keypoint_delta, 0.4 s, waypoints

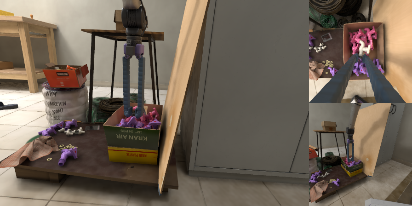R -89 277 757, 0 100 -1, 96 0 -26, 22. Camera 560, 1 29 96, 100 -4 0

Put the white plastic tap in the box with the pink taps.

R501502500509500498490500503
